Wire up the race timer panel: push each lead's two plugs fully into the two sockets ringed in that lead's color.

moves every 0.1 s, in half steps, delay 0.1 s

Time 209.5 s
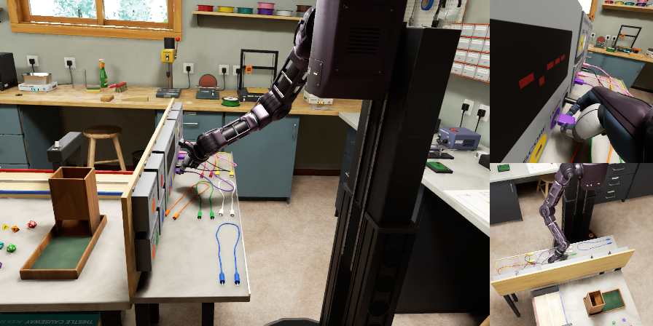C522 R450632553446584500496498600004t513529604i515552606m506538553r491536547l481535543e530566550

R483500493
R483500493t507521491
hold
hold
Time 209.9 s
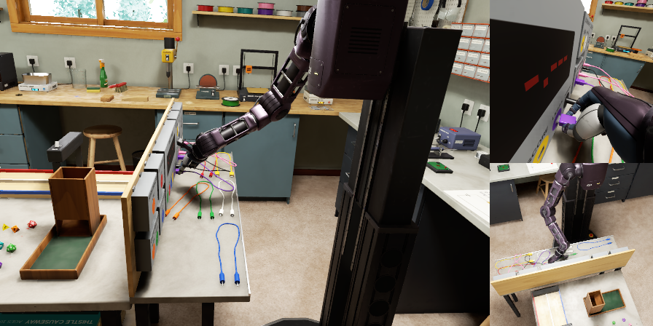C522 R449632553446584500497498600003t511530604i515553606m506538553r491536547l481535543e529566549

hold
R490500494t505510497i501487496
R494500495t500499500i500499500
R497500497t500497500i500502500
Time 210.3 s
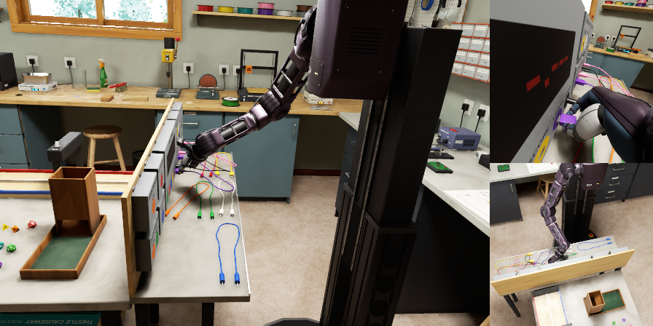C522 R449632553446584500497498600003t511531604i515554606m506538553r491536547l481535543e529566549

R499500499t500495500i500503499
Rt501492500i500505499m500499502r500500501l500500501
R506500500t501492501i499504499m500499506r500500503l500500503
R510500501i499501500m500498506r500499504l500499503
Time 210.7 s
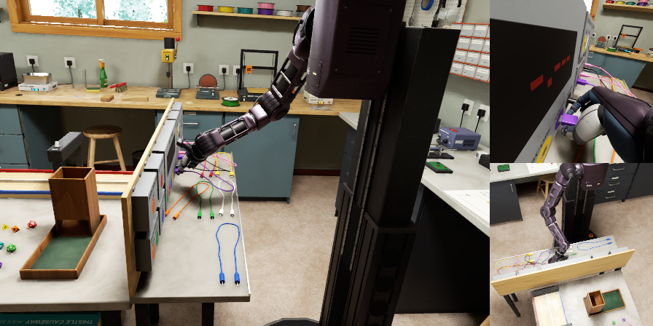C522 R448632552446584499496498600008t511527604i514557606m506538553r491536547l481535543e530566549

R514500502500498500500t501498501i499499500m500499506r500498505l501498505
R520500502500496500500t501499500m500500504r500499504l501499503e512494519
R523500501500494500500i499499500m500501503r500500502
R523500501r500500502l500500501
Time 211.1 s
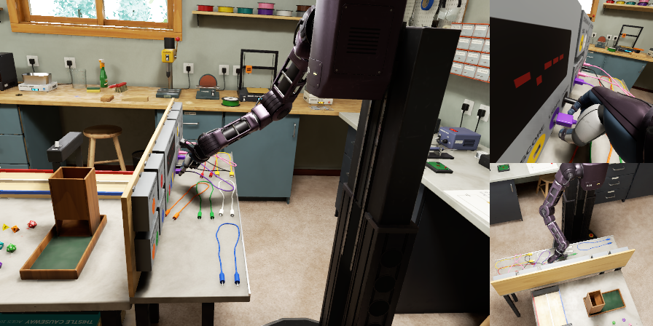C522 R451632553446584499495498600015t512520605i513559606m506536560r491534553l482533548e532565551

R518500500500496500500
hold
R504500498l500500501
Rr500499501
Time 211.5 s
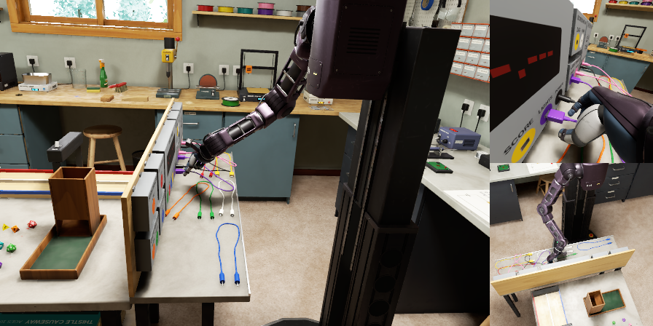C522 R454632553446584497492498600015t512520604i512559606m506536562r491534555l482533549e535565554

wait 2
R499498504t500505500i500493500l501499500
R498496509
Rt500505500i500493500
R499498501t500504500i501493500
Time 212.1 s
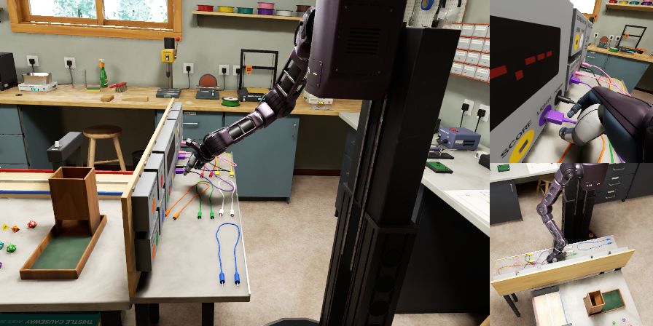C522 R454632554446584497492498600010t512523604i513554606m506536562r491533556l482533550e535564554

Rt500504500i501493500
Rt500504500i501493499
Rt500504500i501493499
Rt500505500
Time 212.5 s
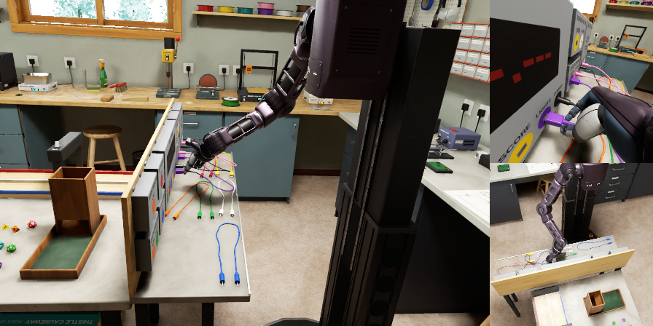C522 R454632555446584497492498600001t512528604i514547606m506536562r491533556l482533550e535564554

Rt500501499i500498499
Rt501509498i502491497r500501499
R500500494t502515495i503485494m500500497r500500497l500500498
R498500493t502518494i503483493l501500498
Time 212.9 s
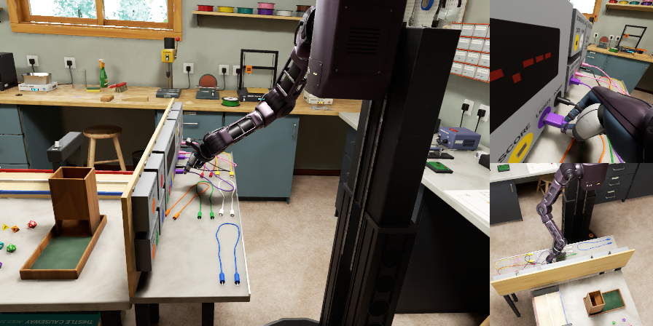C522 R454632555446584497492498600000t512529605i514544606m506536562r491533556l482533550e535564554

R495500490t502520493i503483492
R492500491m500500497r500500498l501501498
R490500491r500500498
R488500492m500500497r500500498l500500498
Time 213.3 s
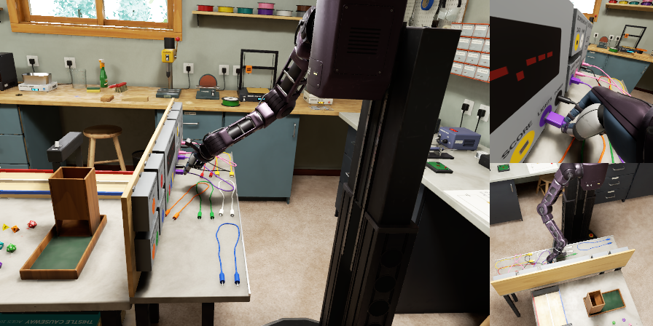C522 R454632554446584497492498600000t511530605i514543605m506537558r492533553l483533547e534565554

Rm500500497r500500498l500500498
hold
Rm500500498r500500498l500500498
hold
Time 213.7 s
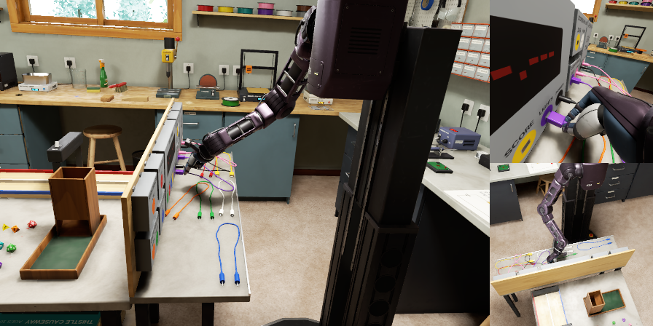C522 R454632554446584498492498600000t510531605i514544606m506537554r492533550l482533545e534565553

hold
R487496494500500497500m500501499r500501499l500501499
R483494493501500493500
R478492491501498493500t503514496i503485494
R474494490501498496500t503510497i502489496m500500501r500502500l500501501
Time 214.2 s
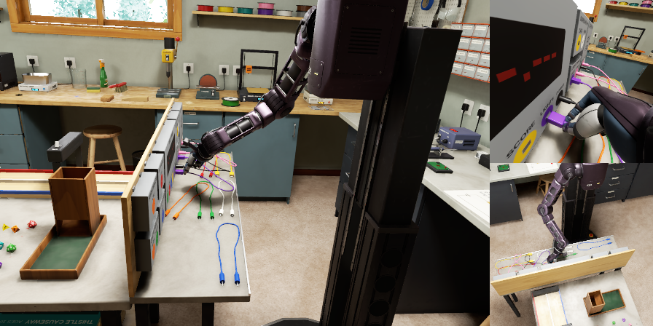C522 R453631553449586498493498600000t510531604i514544606m506538553r492534548l482534543e533565553

R477498490500500497500m500500502r500501501
R477500490m500499503r500501502l500500502
R475500492
hold
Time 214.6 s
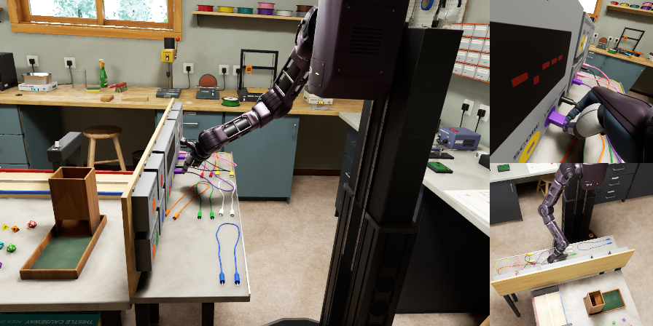C522 R452631553451587499493498600000t510532605i514545606m506537555r492535550l482534545e531565552

hold
R478500491
R484500494
R491500498
R494498498
R497498497
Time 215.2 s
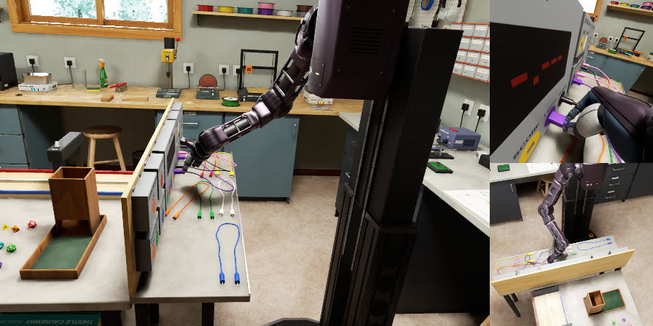C522 R452631553451587498493498600000t510532605i514545606m506537556r492535550l482534545e531565552

hold
Rm500500501r500499501l501499501
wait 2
R497500497t502508498i502490497m500500501
R501498499t502501499i501498499m500500503r500500502l500500501
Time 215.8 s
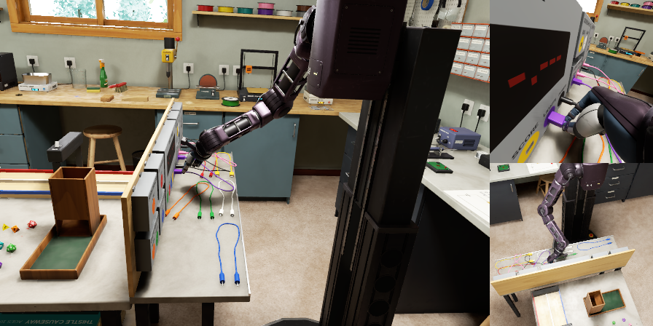C522 R453631553451587498492498600000t511532605i514545606m506537557r492534551l482533546e532564553

R503496497t501494500i499508500m499500505r500500503l500499502
R503490497t501491500i499512500l500499502
R510476498501496499500t500491500i498512498l500499502
R518464497501492499500t500495500m500500501r500500502e516480536
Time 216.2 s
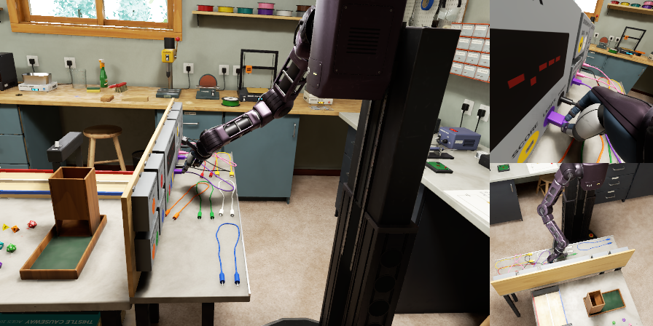C522 R453630553450587498492498600003t512527605i513550606m505536561r492534554l482532548e533564554

R529468488500482500500i499503500l500500501e525474544
R536480481500472503500i500500501
R540488476499464504500l500501501
R540492476499460504500
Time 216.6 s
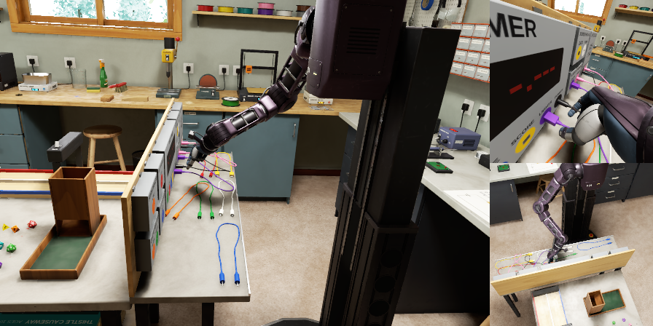C522 R458624551451587493481498598012t513522605i512557605m505536562r492534555l482532549e538560561

R538494475500462503500
R536494478500464503500
R529494480499472501500
R519496488499482501500
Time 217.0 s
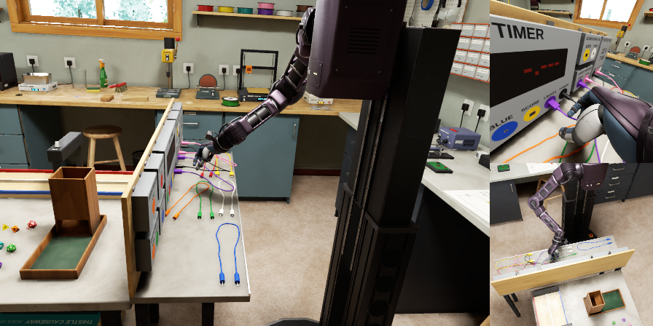C522 R465623546452586480456497590012t512522605i513556606m505536562r492534555l482533550e545555568

R509498492500490500500
hold
hold
hold
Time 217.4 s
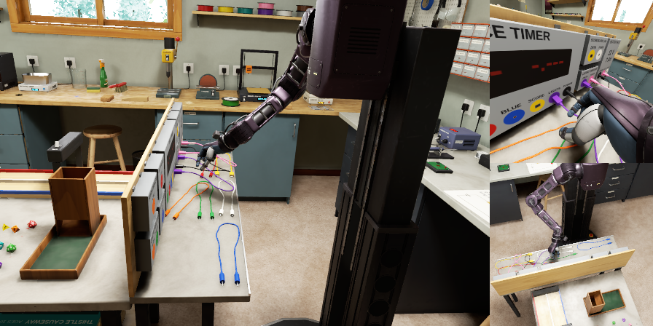C522 R468622544454585475448497586012t512522605i513556606m505536562r492534555l482533550e546552571

hold
hold
R499498499
hold
hold
R500500500
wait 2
R500500497
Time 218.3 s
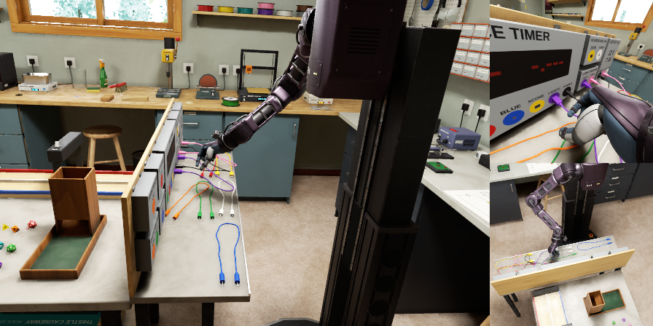C522 R468622545454585475449497586012t512522605i513556606m505536562r492534555l482533550e546552571

R500498494 B500499500
R501498493 B500498500
R499500492 B500497500
R501500490 B500496500
R501500487 B500495500
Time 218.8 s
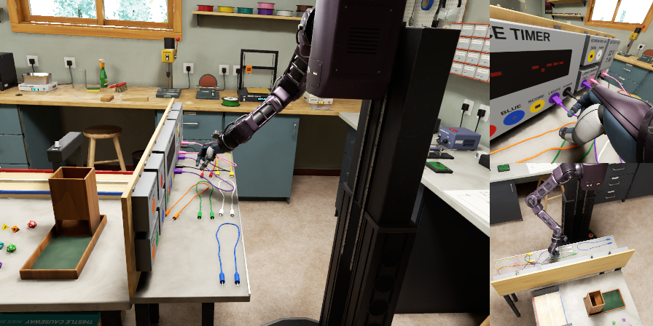C522 R468622545454585475449497586012t512522605i513556606m505536562r492534555l482533550e546553571

R502500486 B500494500
R502500483 B500493500
R500500482e494504495 B500492500
R500500479 B500491500
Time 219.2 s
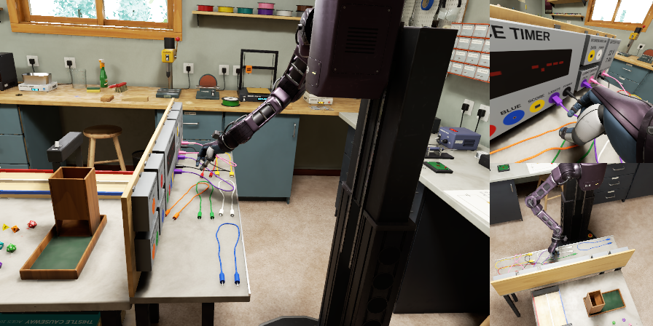C522 R468622545454585475449497586012t512522605i513556606m505536562r492534555l482533550e546554572

R501500477 B500490500
R503498476 B500489500
R501498474 B500488500
R501500472 B500488499
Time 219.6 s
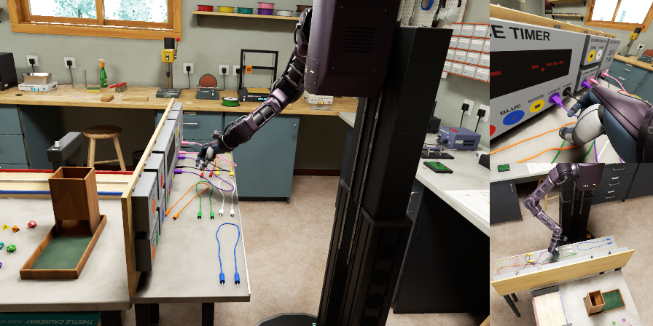C522 R468622545454585475449497586012t512522605i513556606m505536562r492534555l482533550e545555575

R502500470 B500487499
R502500467 B500486500
R501500469 B499486500
R502500467 B499485500
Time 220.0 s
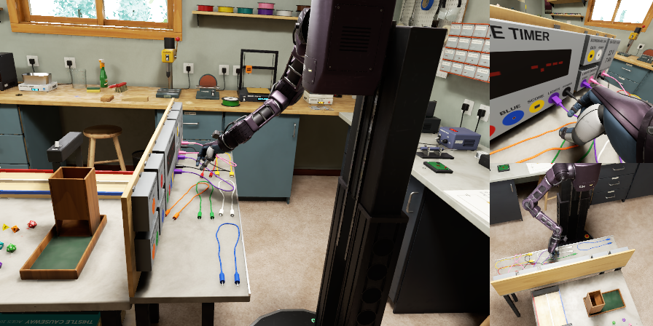C522 R468622545454585475449497586012t512522605i513556606m505536562r492534555l482533550e545558578

R504498466 B500485500
R505500464e493514483 B500484500
R502500462 B500484500
R501500463 B500484500
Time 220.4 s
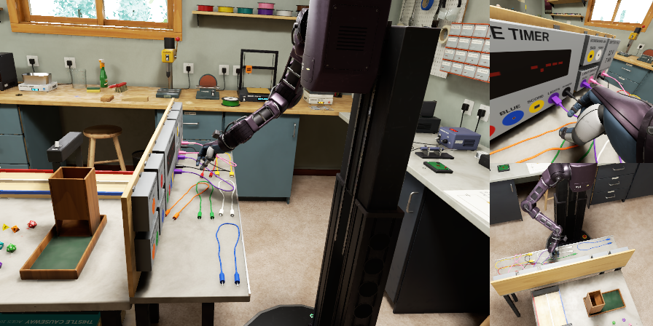C522 R468622545454585475449497586012t512522605i513556606m505536562r492534555l482533550e544561581

R502500462 B500483500
R503500460 B500482499
R505500461 B500482499
R503500463 B500483500
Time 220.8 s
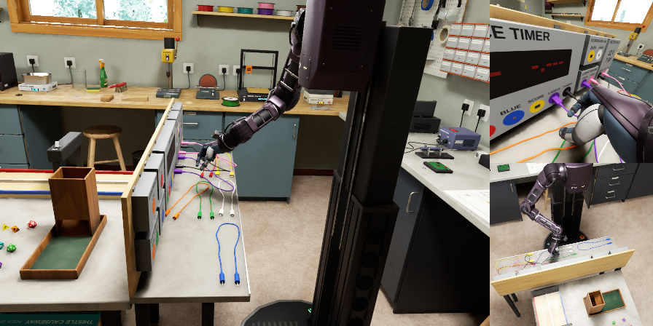C522 R468622545454585475449497586012t512522605i513556606m505536562r492534555l482533550e543565583

R502500462 B500483500
R503500460e493514478 B500482500
R503500460e493512478 B500482500
R502500462e494512476 B499483500
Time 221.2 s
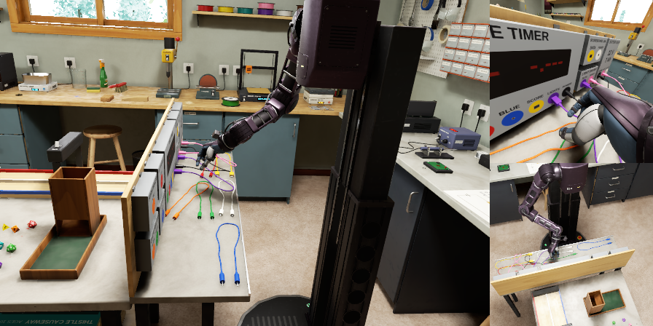C522 R468622545454585475449497586012t512522605i513556606m505536562r492534555l482533550e542568586

R502500462 B499483500
R505498461 B500483500
R503498463 B500484500
R502500464 B500484499
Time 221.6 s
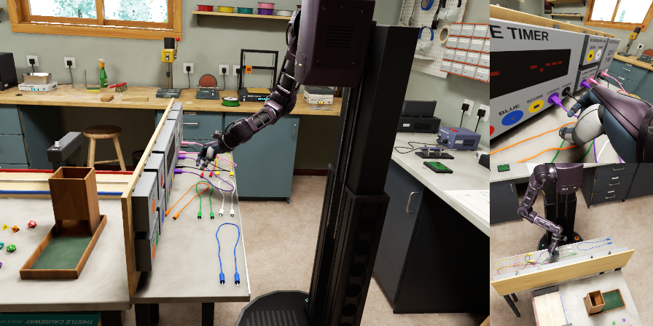C522 R468622545454585475449497586012t512522605i513556606m505536562r492534555l482533550e540571588

R502500464 B500484499
R502500467 B500485500
R501500469 B500486500
R502500467e508512470 B500486500
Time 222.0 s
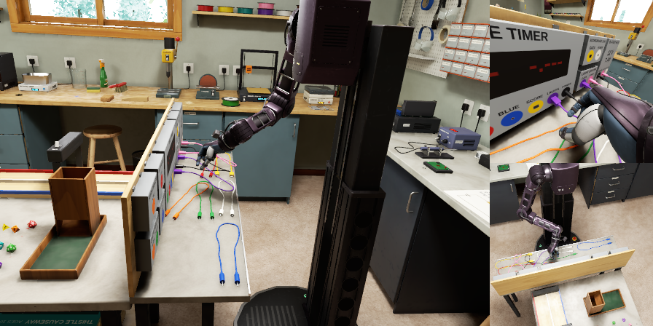C522 R468622546454585475449497586012t512522605i513556606m505536562r492534555l482533550e540573589

R502500467e512512468 B500487500
R502500470e512512471 B500487500
R503500473e510510474 B500488500
R503500476e508508475 B500489500
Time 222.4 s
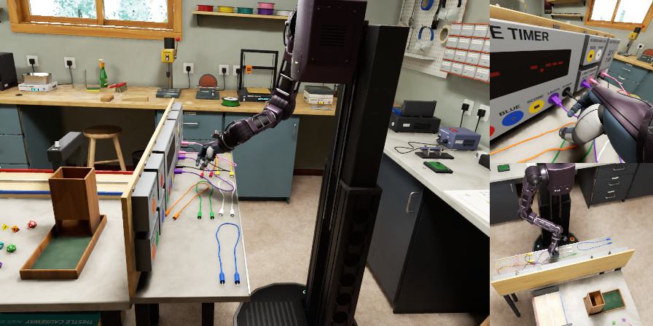C522 R468622545454585475449497586012t512522605i513556606m505536562r492534555l482533550e541576589

R501500477e507506477 B500490500
R501500477e504506480 B500491499
R500500482e505504483 B500492500
R502500483e503504484 B500492500
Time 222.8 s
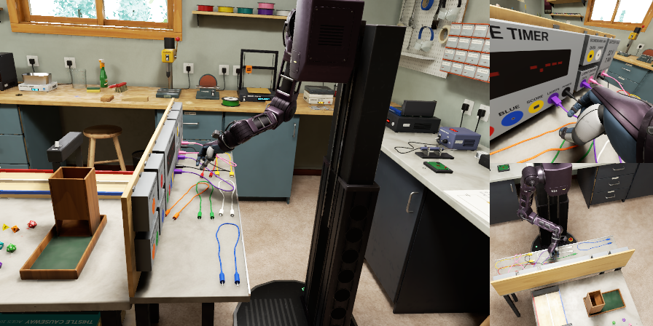C522 R468622545454585475449497586012t512522605i513556606m505536562r492534555l482533550e542577588

R500500484e503502487 B500493500
R501500487e503504487 B500494500
R501500490 B500496500
R502500489 B500497500
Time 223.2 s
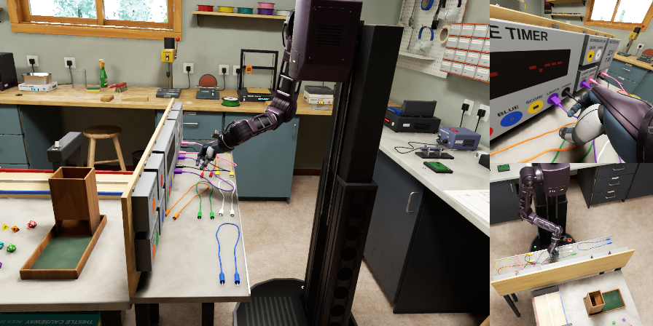C522 R468622546454585475449497586012t512522605i513556606m505536562r492534555l482533550e542578588

B500498500
hold
R500500497
hold
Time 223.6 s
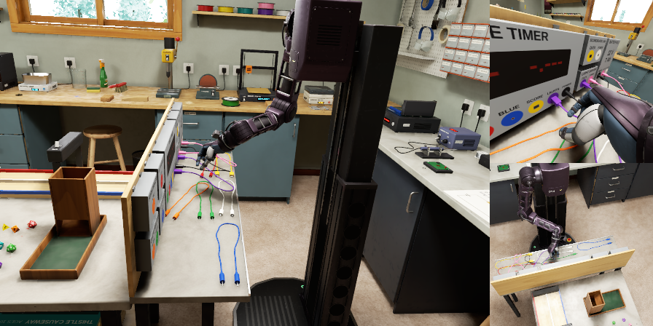C522 R468622545454585475449497586012t512522605i513556606m505536562r492534555l482533550e542578588

hold
R501500493500494500500
R502502486500486500500e510500504
R503504476500474503500e517500505
R505504467500466503500e520500504
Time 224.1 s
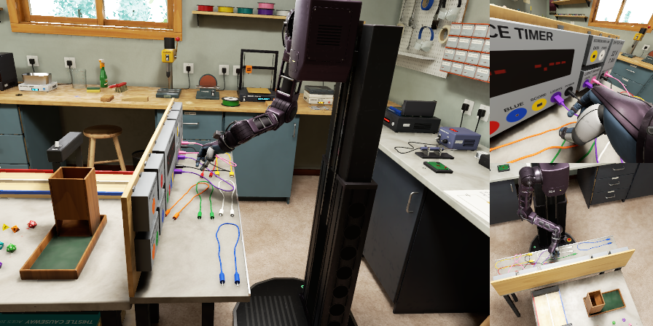C522 R468622544455585474445497584012t512522605i513556606m505536562r492534555l482533550e543578589

R503502463500460503500e516500509
R505504461499460504500
R505504461499460504500
R505504461500458503500
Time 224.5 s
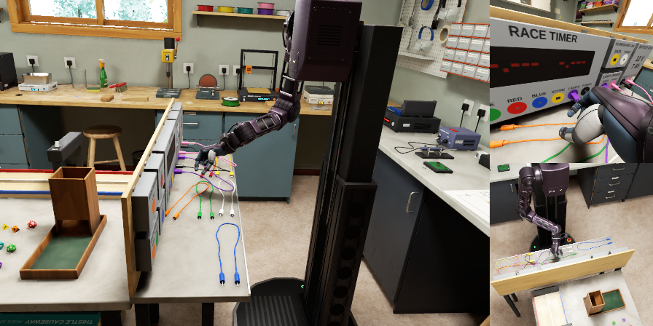C522 R469623536462584461424496565012t512522605i513556606m505536562r492534555l482533550e546578590

R502504462499458501500
R502506462499460501500
R503508460497460503500
R503510460499460504500e464490519
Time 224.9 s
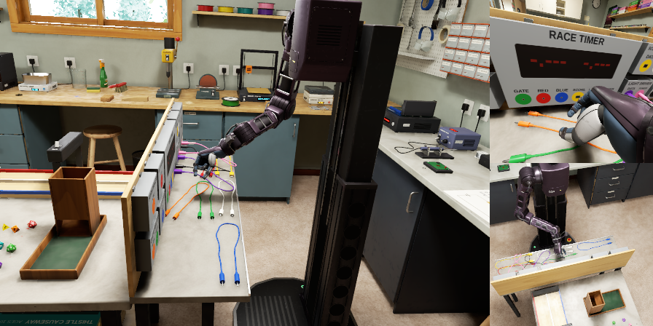C522 R470624528473584452409495541012t512522605i513556606m505536562r492534555l482533550e542577594

R505516459500460503500
R503526457500460503500
R502538459499464501500
R500548460499468501500
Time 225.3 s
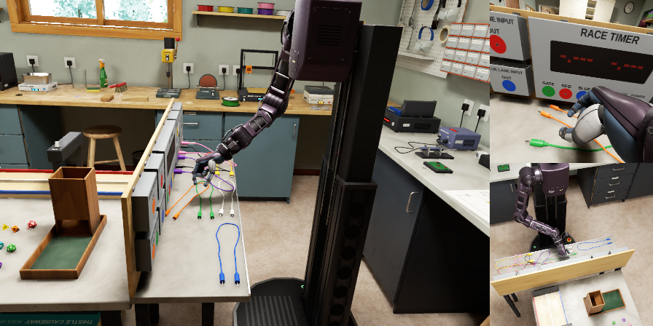C522 R471629520485583446401492515012t512522605i513556606m505536562r492534555l482533550e535575596

R502554464500476500500
R502556470500482500500
R503546479499488501500
R500532484500492503500
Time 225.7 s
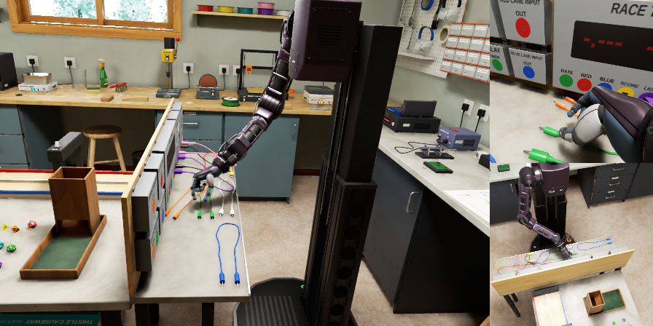C522 R472639513494583444400492499012t512522605i513556606m505536562r492534555l482533550e530576590

R501518490501494501500
hold
hold
hold
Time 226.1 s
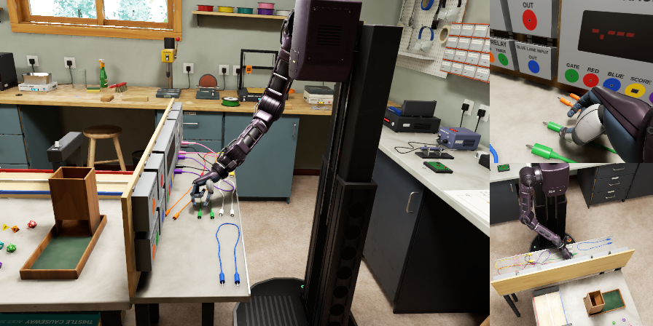C522 R472642512495583444401491495012t512522605i513556606m505536562r492534555l482533550e530576586

R504508490
R506516481
R507524477
R504526480500498500500
R501526487
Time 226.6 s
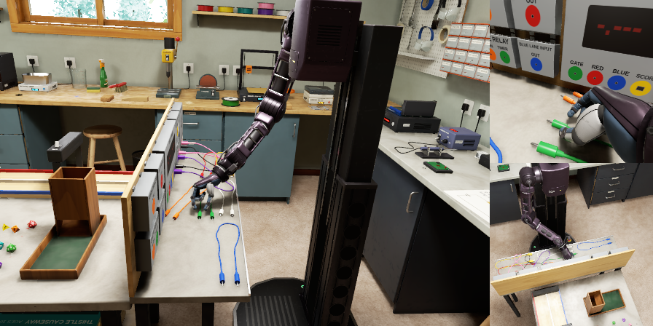C522 R473645509495583444401491495012t512522605i513556606m505536562r492534555l482533550e532577582

R501524493
R503516497
R504510498501500499500
hold
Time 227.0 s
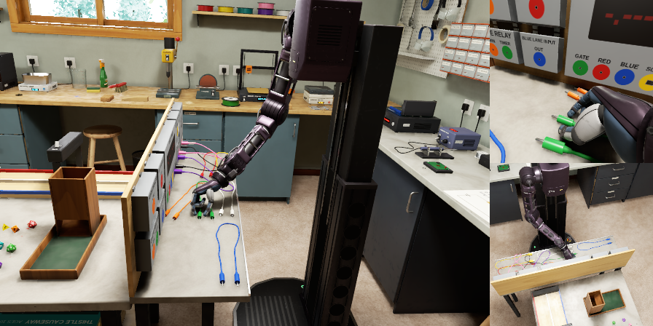C522 R473649508496582443401491494009t516525604i513556606m505536562r492534555l482533550e533578577

Rt496496501
Rt495496501
R497508497t496501501i500494500
R496512496
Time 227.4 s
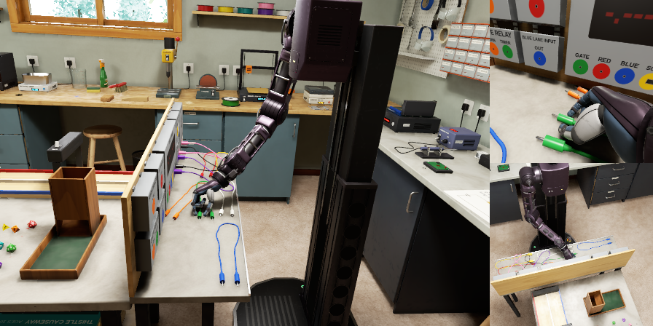C522 R473649508496582443401492494008t516526604i513556606m505536562r492534555l482533550e532578577

R494514498t497502501i501494500
Rt496503500i501493499
Rt496503500i501493500
Rt495502499i500495498
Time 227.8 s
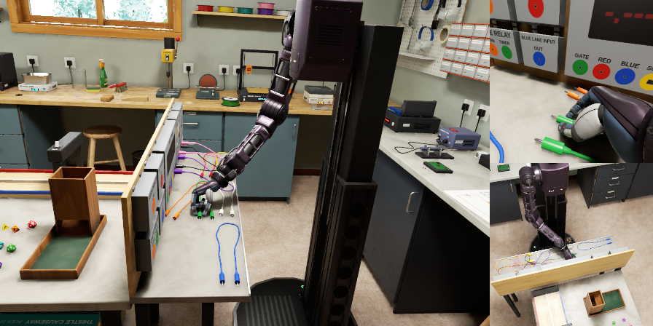C522 R473649508496582443401491494004t517528604i513551606m505536562r492534555l482533550e532578576

R500508500t496507497i501491496m500500499r500500498l500500499
R500498503t497513495i502486493m500500497l501500498e494498516
R498482509501504499500t497514496i502484494r500500497e488494535
R495462512499508499500t498513496i502486495m500500497l501500498
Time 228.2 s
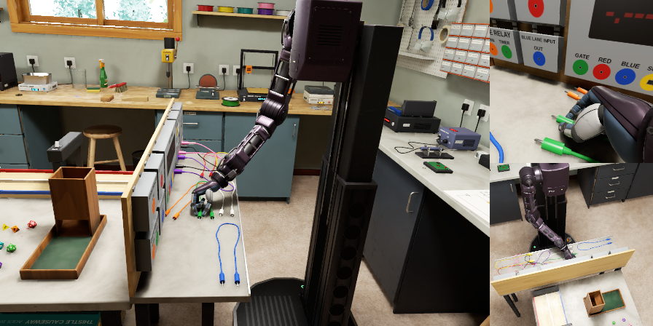C522 R472649508496583444401491494002t517528604i513549605m505537561r492534554l482533549e532578577

R492452506494516495500t499509497i501491497m500500497r500500498l501500498
R486452498492524491500t499508497i501492497r500500498
R482456490491530489500t500506498i501495498m500500497r500500498l500500498
R479460487489534488500r499500498l500500498
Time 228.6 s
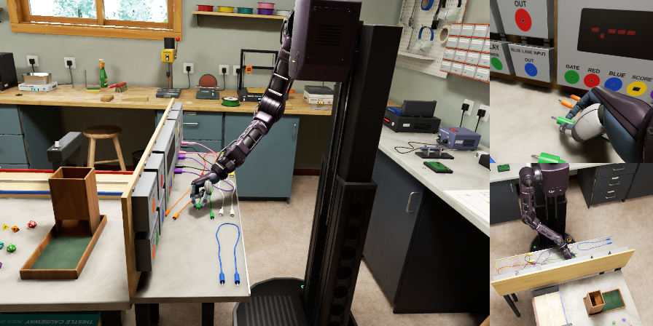C522 R471641509493581442400495505002t515528604i513549605m505537558r492534552l483533547e530577583

R479460487489534488500m500500498r499500498
R481460488491532489500i501494498r500501498l500501499e503502481
R484466491492528491500
R488476492494522492500
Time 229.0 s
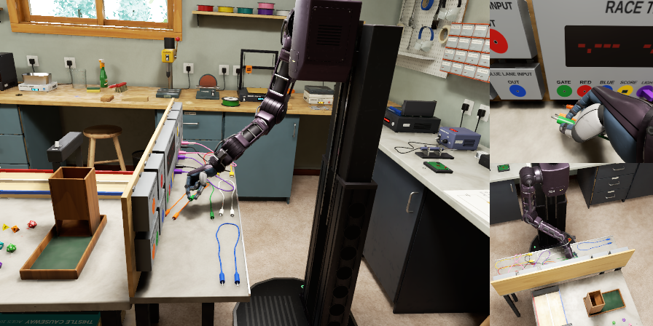C522 R466632507486577438404504527003t515528604i513549605m505537555r492534549l482533545e532577580

R493486493496514496500
hold
hold
hold
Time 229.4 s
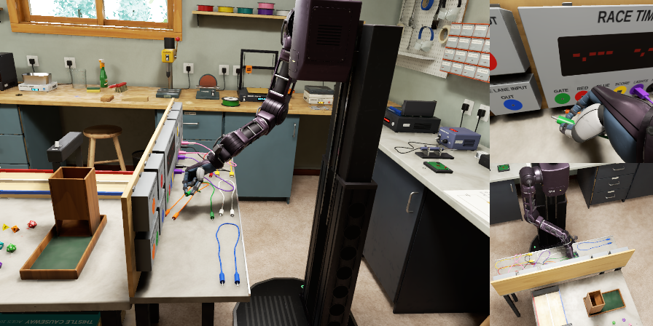C522 R464629506482576438408509538003t515528604i513549605m505537555r492535549l482534545e533578578

Rt502506498
hold
hold
R501500496
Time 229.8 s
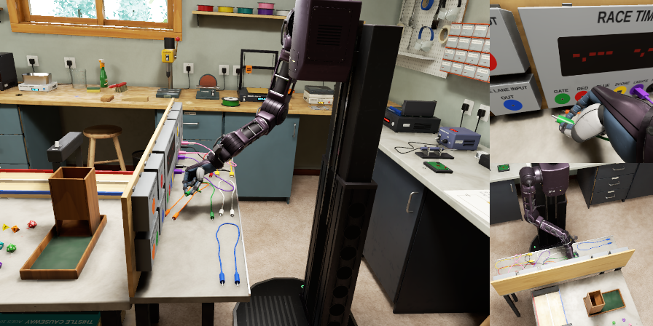C522 R464629506482576438408508537002t517528604i513549605m505537555r492535549l482534545e533578578

hold
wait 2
R500500500
R499500504 B500502500
R501500508 B500504500
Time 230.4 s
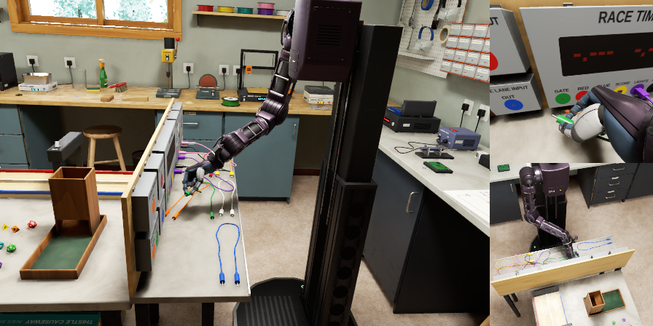C522 R464629506482576438408508537002t517528604i513549605m505537555r492535549l482534545e533578577

R501500511 B500507500
R498500514 B500508500
R497500519 B500510500
R497502524 B500512500
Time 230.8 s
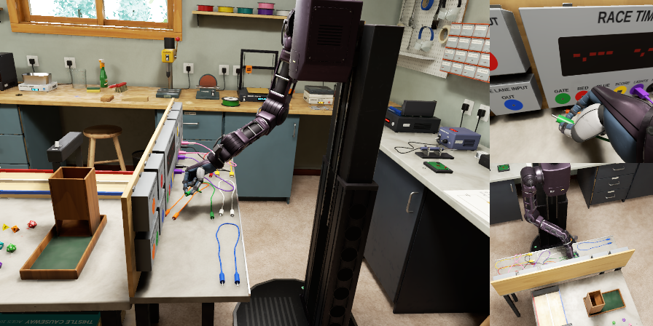C522 R464629506482576438408508537002t517528604i513549605m505537555r492535549l482534545e533578577

R499502526 B500513500
R499500528 B500514500
R498500530 B500515500
R498500533 B500516500
